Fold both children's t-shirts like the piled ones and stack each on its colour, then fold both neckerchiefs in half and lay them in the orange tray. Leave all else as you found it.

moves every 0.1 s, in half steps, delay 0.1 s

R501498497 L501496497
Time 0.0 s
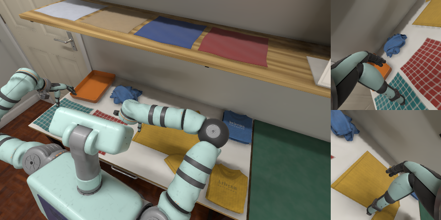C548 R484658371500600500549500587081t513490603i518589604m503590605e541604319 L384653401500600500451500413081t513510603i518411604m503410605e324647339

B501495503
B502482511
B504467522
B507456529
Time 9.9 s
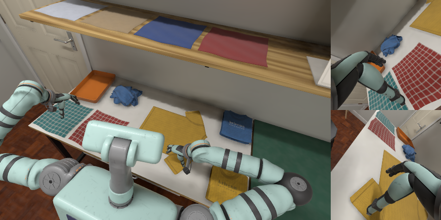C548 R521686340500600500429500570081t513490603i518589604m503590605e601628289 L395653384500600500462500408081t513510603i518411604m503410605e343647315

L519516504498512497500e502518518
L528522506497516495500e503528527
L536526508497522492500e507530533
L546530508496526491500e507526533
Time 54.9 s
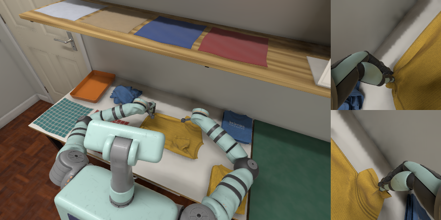C548 R551693406506599514518485597000t510537605i518540605m503544606e587659316 L489703427506599514457515411000t514468605i519457606m504462605e406677379

R481488460506514498500 L494494487507500496500
R481492460506514498500 L495494489508500497500
R481496460506514498500 L494494487506500498500
R481500460506514498500 L494496487505500497500
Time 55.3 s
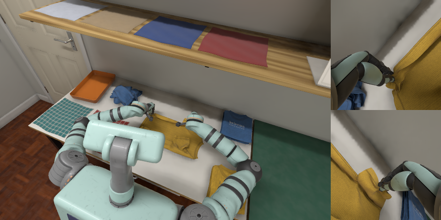C548 R547690397509598519529479594000t510537605i518540605m503544606e589659313 L488702425509598519457521412000t514468605i519457606m504462605e402678378

R481502464506512498500 L495496489505500497500
R489500479503508498500 L497496492
R496498491
hold
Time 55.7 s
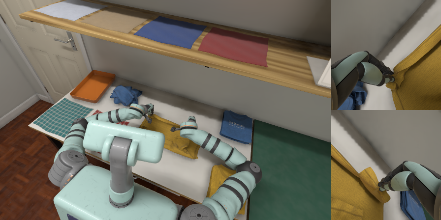C548 R544691391512597522535475590000t510537605i518540605m503544606e589660313 L487702423510597522458524413000t514468605i519457606m504462605e401679377

hold
hold
L499498498502500499500
R497498499
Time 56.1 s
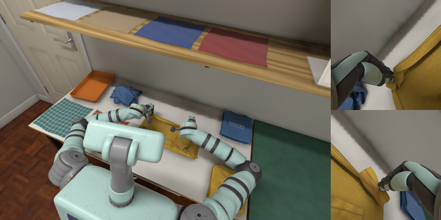C548 R544691391512597522535475590000t510537605i518540605m503544606e589660313 L488702423510597522458524413000t514468605i519457606m504462605e401679377

hold
hold
hold
R494502483503506501500 L497496492502500499500
R485508469506512498500 L495496489506500498500
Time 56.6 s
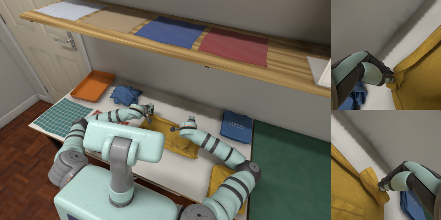C548 R543691391512597522536475590000t510537605i518540605m503544606e589660313 L487702423511597522458525413000t514468605i519457606m504462605e401679376

R484512468508514497500 L495498489508500497500
R485514469506514498500e491514508 L495502489507500496500
R487518473506514498500 L496502491505500497500
R489520476506516498500 L497502492506500498500
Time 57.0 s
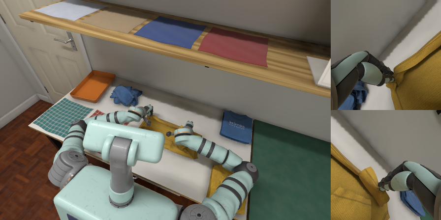C548 R541694385515596525543471585000t510537605i518540605m503545606e587663314 L487702421513595527458530414000t514468605i519457606m504462605e399681375

R490522480506516498500 L497502492508500497500
R492524484508514497500 L497502492507500496500
R495526489508514497500 L497504495505500497500
R495526492505512497500 L499504496506500498500
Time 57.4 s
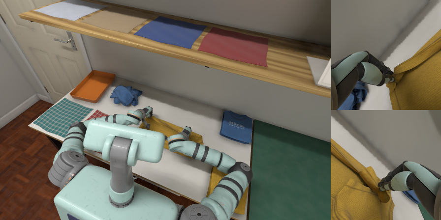C548 R539700381520594529553465577000t510537605i518539605m503545606e583671316 L486704420515594532459535416000t514468605i519457606m504462605e397684373

R497514495503508498500 L501502497
R501502497 L501498497502500499500
hold
hold
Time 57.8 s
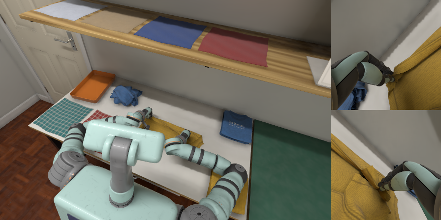C548 R538703380523593530557463573000t510537605i518539604m503545606e582674316 L486704420516593534460537417000t514468605i519457606m504462605e396684373

L499498498
Rt509542474i496476484 Lt505460474m501512492
R499496498497498502500t507534481i497484490m501490494 L500496500497500502500t503468482i496522488m501505495
R500496500493494504500t504512494i500504499m500505498 L500496500493502504500t500492495i499501498m500489500
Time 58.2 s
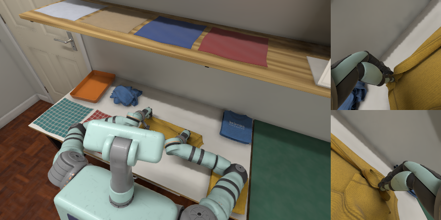C548 R538703380522593529556463574000t510537605i518538604m503545606e582674316 L486704420516593534460537416000t514468605i519457606m504462605e396684373

R503496501492492505500t503485500i501522502m500516499 L503494501492504505500t499515500i500482500m499478501
R503494501492492505500t503475500i500525501m500519500 L503494501491504504500t498521500i499478499m498476501
R502494499492492505500t504470499i498525500m500516500 L500496500491504504500t499522500i499479499m498482500
R500496500490492507500t501484499i499511499m500507500e509482496 L500496500492504505500t499511500i499491500
